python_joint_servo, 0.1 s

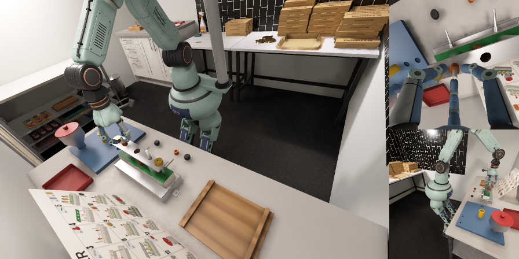R joints -10 18 106 -2 49 -29, 448 77 981, -1 -1 -100, 76 65 -1, 31, tips 0 -24 147, 20 12 147, -20 12 147. Torso joints 271. Base. Camera 633 653 1397, -54 -53 -65, -58 79 -17
arm.servo_j([-0.171, 0.319, 1.841, -0.039, 0.849, -0.512])
arm.gripper.move(0.031)
arm.move_thumb(0.000, -0.024, 0.147)
arm.move_index(0.020, 0.012, 0.147)
arm.move_middle(-0.020, 0.012, 0.147)
torso.move(0.271)
base.move(0.000, 0.000, 0.000)

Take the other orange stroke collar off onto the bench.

arm.servo_j([-0.171, 0.341, 1.855, -0.040, 0.812, -0.511])
arm.move_middle(-0.021, 0.012, 0.147)
